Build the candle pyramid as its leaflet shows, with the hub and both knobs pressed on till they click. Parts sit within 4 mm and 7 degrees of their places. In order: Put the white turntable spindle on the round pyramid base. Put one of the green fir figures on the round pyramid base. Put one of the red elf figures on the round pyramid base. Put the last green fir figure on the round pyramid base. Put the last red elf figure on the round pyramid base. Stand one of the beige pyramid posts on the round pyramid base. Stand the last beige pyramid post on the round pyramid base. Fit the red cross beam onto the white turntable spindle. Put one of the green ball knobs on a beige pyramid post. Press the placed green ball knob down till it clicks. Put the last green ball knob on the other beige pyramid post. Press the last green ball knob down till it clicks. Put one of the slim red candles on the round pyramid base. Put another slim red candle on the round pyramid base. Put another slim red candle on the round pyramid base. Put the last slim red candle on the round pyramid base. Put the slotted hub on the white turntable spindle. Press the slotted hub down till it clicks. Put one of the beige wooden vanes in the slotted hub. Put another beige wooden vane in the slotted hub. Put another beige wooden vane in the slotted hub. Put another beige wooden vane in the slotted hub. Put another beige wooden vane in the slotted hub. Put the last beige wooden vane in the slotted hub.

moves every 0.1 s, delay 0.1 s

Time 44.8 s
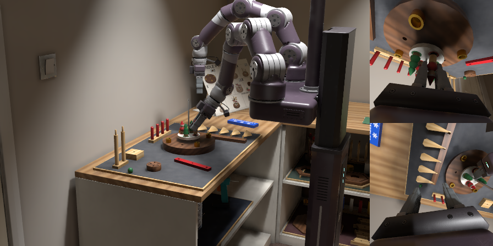C516 R518621817500600500501500400056e566521789 L510652767441581495509500400022e555544738

L500503499
L501502499
L501502499
L500503499
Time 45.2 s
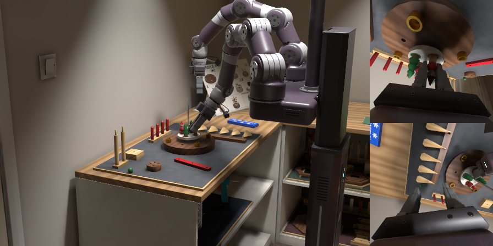C516 R518621817500600500502500400056e566521789 L510653767441581495508500400022e555546738

L500503499
L501503499
hold
L500500499
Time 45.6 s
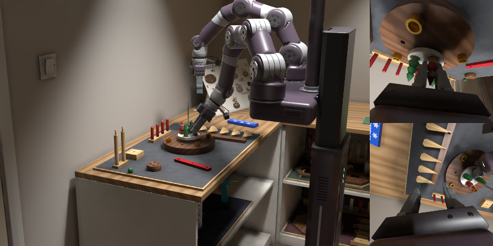C516 R518621817500600500502500400056e566521789 L510655767441580495509500400022e555547738

hold
hold
L500499499500500501511
hold
hold
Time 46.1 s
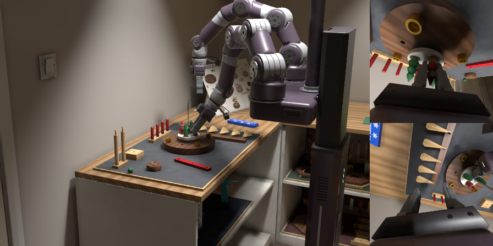C516 R518621817500600500501500400056e566521789 L510655767441580495509500400026e555547738

hold
L501495498
L501488498
L500475499
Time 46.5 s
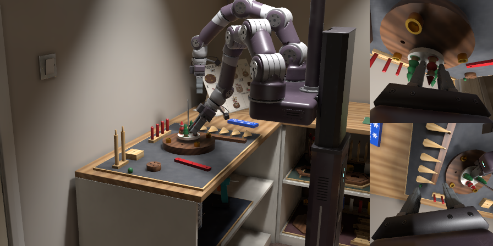C516 R518621817500600500501500400056e566521789 L510654767440580495508500400033e555547738

L500460499
L504453495500500499500
L510452490
L503461480500499498500
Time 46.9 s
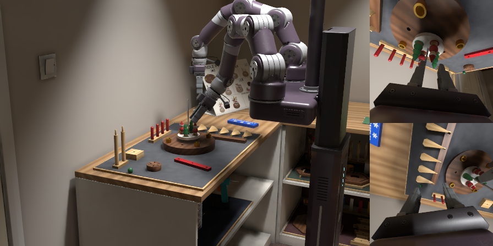C516 R518621817500600500501500400056e566521789 L511640766441580495508500400033e556534734

L486478470500497495500
L469490465501496492500
L457494466501495491500
L453494468501495492500
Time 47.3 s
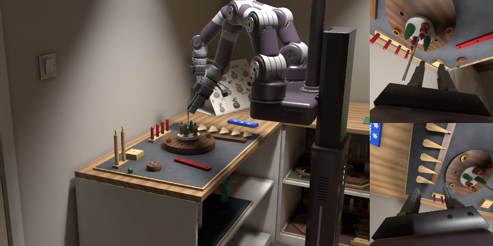C516 R518621817500600500502500400056e566521789 L506628756447585495511501401033e552522723

L451493469501495492500
L452492469501495492500
L451492470501495493500
L451493471501495493500
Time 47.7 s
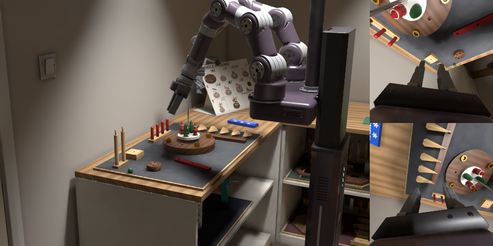C516 R518621817500600500501500400056e566521789 L485626743459591493518500402033e537519715

L451493471502496492500
L452492470502496492500
L452492470502495493500
L453493471502495493500
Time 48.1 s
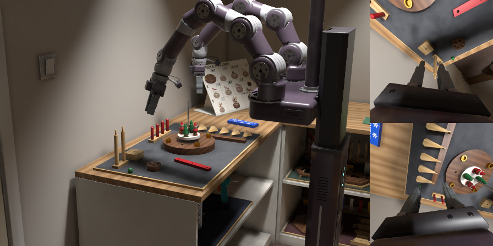C516 R518621817500600500501500400056e566521789 L463623730471595493525500403033e523520707

L454495472502496493500
L461503476502497494500
L473517483501497496500
L486523491
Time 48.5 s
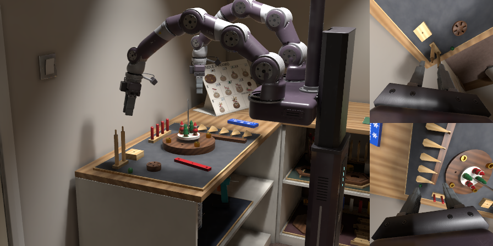C516 R518621817500600500501500400056e566521789 L444622719483598495531500405033e510530700

L495519497
L500511500500500501500
hold
L502501500
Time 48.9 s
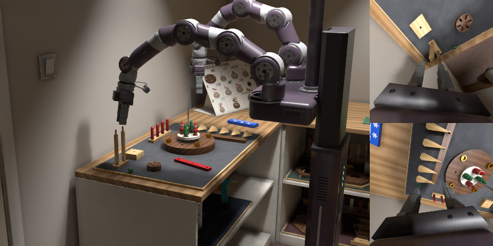C516 R518621817500600500502500400056e567521789 L439630717484599494533500406033e505539699

hold
L501499500
hold
hold
L501498501
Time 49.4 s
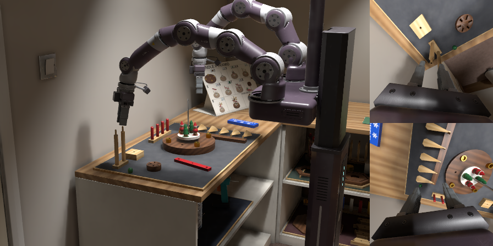C516 R518621817500600500502500400056e566521789 L439631717484599494533500406033e505539699

hold
hold
hold
L502508500
L503518500
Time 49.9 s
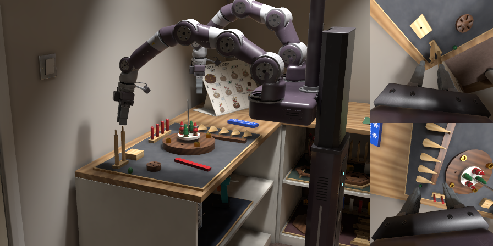C516 R518621817500600500501500400056e566521789 L439631717484599494533500406033e505539700

L502526501
L501527501
L501522500
L502515499
